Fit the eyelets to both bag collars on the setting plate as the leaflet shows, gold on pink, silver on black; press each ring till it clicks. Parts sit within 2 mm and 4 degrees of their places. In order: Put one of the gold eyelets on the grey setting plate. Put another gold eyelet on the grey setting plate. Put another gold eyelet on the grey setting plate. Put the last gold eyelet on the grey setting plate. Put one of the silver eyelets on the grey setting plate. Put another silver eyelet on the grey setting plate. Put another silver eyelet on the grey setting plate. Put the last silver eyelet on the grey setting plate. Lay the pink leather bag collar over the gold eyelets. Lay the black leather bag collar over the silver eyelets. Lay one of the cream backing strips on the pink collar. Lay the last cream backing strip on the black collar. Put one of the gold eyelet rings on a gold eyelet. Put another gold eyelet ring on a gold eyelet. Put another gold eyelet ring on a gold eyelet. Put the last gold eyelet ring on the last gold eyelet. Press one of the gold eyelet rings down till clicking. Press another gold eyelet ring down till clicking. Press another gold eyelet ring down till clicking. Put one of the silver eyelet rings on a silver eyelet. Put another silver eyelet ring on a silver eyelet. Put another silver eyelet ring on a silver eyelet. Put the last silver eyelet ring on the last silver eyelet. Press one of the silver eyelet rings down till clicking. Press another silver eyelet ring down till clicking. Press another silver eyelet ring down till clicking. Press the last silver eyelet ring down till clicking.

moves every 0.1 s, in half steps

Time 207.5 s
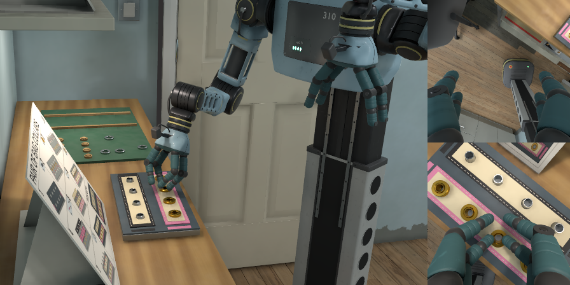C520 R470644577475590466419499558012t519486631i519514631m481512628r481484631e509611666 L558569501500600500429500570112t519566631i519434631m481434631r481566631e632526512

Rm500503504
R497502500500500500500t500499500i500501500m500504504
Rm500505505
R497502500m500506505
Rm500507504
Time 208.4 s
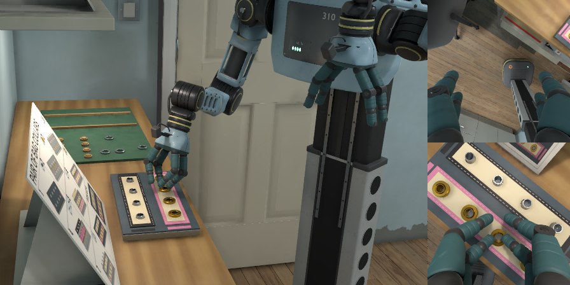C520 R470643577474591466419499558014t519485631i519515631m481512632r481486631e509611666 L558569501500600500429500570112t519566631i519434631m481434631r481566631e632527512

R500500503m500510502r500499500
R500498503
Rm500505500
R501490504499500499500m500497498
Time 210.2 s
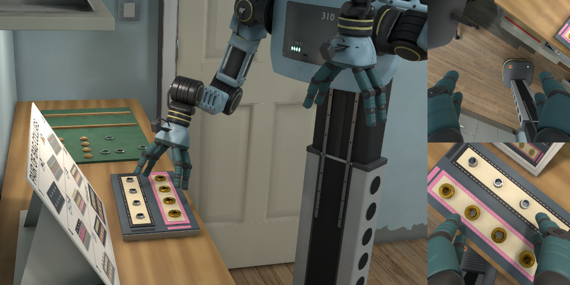C520 R470640578476590465419501558112t519435632i519564633m481563632r481437632e509611666 L558569501500600500429500570112t519566631i519434631m481434631r481566631e632527512

hold
hold
R494486511500502500500t500512500i500489499m500488500r500511499
R486474526500508500500
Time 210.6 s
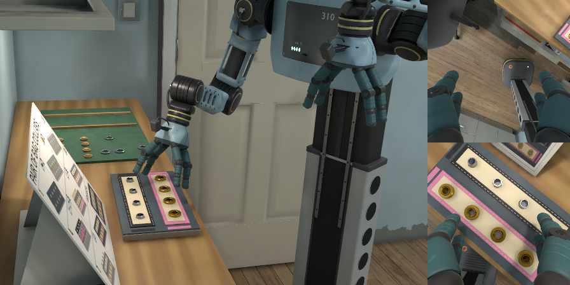C520 R470639578476590465419501559105t519440632i519561632m481561632r481439632e509611666 L558569501500600500429500570112t519566631i519434631m481434631r481566631e632527512

R468478560500520500500t500511500m500488500r500511500
R450492593500532500500t500510499i500490499m500490499r500511499
R435504621500542500500t500511499i500489500m500489500r500512499e517486571
R428510633500546500500t500511495i500488496m500489495r500511496
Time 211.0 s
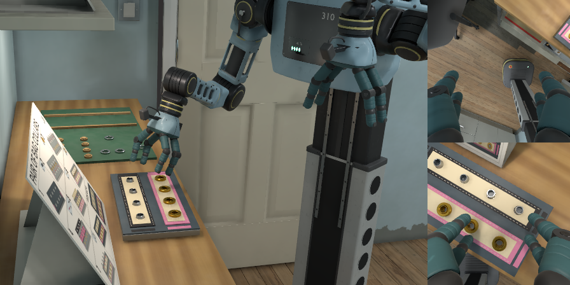C520 R461638594470590470432502573078t519454631i519548631m481547631r481453631e511610674 L558569501500600500429500570112t519566631i519434631m481434631r481566631e632527512

R425510639501548499500t500513486i500488489m500488488r500513487
R423510640503548500500t500516483i500484484m500483483r500517483
R423508640503548500500t500513485i500485484m500486484r500514484
R425506639503550500500t500499500i500497499m500497499r500502499e521486540
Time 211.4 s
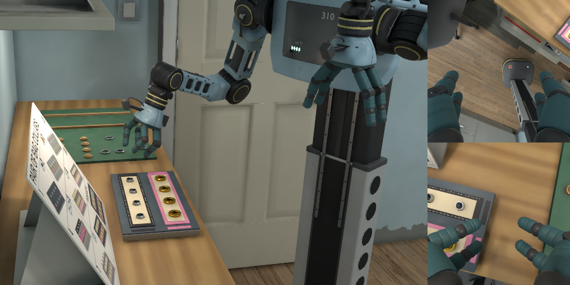C520 R447639618464591479454502589043t519471613i519531616m481530615r481470615e515607685 L558569501500600500429500570112t519566631i519434631m481434631r481566631e632526512

R425506639503550500500t500505498i500490495m500490496r500509496e514486533
R425508639501548501500t500502499i500499499m500499499r500502499e509490524
R426516635501546501500t500509494i500489494m500490494r500511494e507494516
R434526625503544500500t500510494i500486493m500486492r500515492e503496509
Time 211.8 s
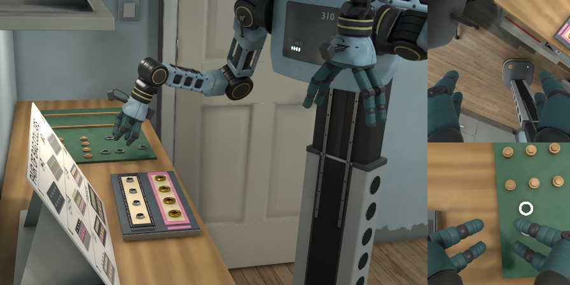C520 R434641641460591490481502598033t519475612i519525614m481524613r481476613e518605690 L558569501500600500429500570112t519566631i519434631m481434631r481566631e632527512

R449536597503536500500t500499499i500501497m500501498r500498498
R465542568503524500500
R482532536m500509501
R494518517501506501500
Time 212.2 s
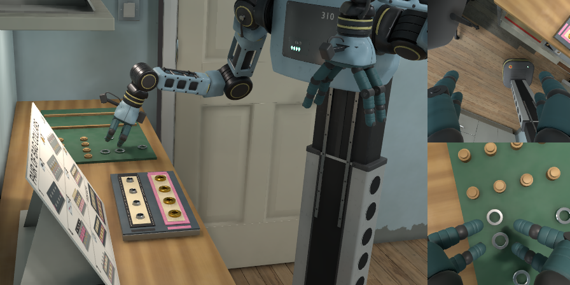C520 R428647652459591497494501600037t519473612i519526612m481526612r481474612e518605690 L557569501500600500429500570112t519566631i519434631m481434631r481566631e632526512

hold
Rm500501500
hold
hold
R501510501t500502498i500497498m500497498r500503498
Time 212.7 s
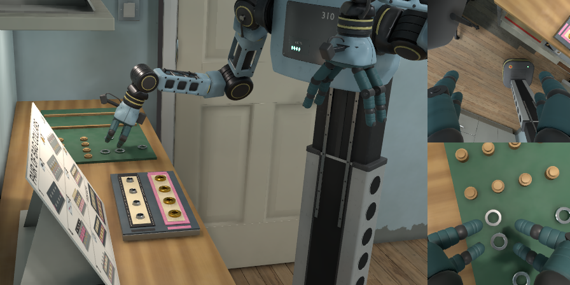C520 R428648653459591497495501600038t519473612i519527612m481527612r481473612e518605690 L558569501500600500429500570112t519566631i519434631m481434631r481566631e632526512

R501520501
R501526501t500502498i500497498m500497498r500503498
R501528501t500503499i500497499m500497499r500503499
R501522501t500504499i500497499m500497499r500503499
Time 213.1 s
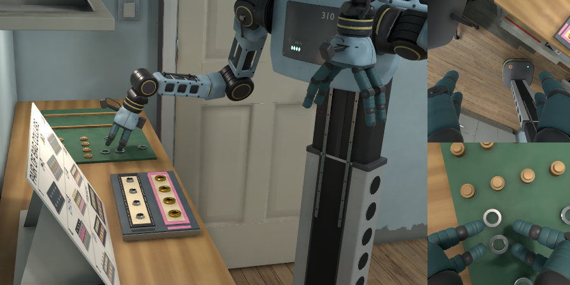C520 R428652653459591497495501600033t519476610i519524610m481524610r481476610e519606689 L557569501500600500429500570112t519566631i519434631m481434631r481566631e632526512

R501516501t500504499i500496499m500496499r500504499
R501508501t500505500i500495500m500495500r500506500
Rt500505500i500495500m500495500r500505500
Rt500505500i500495500m500495500r500505500
